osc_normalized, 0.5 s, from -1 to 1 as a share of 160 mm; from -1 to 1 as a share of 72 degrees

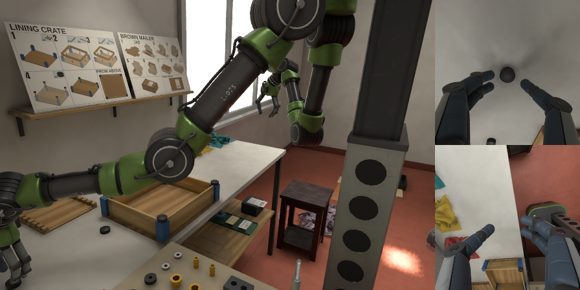R 376 -472 289, 8 -1 -100, -99 11 -8, 44, tips 0 -31 146, 12 30 146, -12 30 146. L 586 597 43, 0 -1 -100, 99 11 0, 44, tips 0 31 146, 12 -30 146, -12 -30 147. Base. Camera -120 807 553, 49 -81 -31, -85 -52 2

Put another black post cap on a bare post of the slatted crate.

[0.000, 0.000, 0.000, 0.000, 0.000, 0.000, 0.30, 0.000, 0.000, 0.000, 0.000, 0.000, 0.000, 0.000, 0.000, 0.000, 0.002, -0.003, -0.007, 0.000, 0.000, 0.000, 0.30, 0.000, 0.000, 0.000, 0.000, 0.000, 0.000, 0.000, 0.000, 0.000, 0.000, 0.000, 0.000]
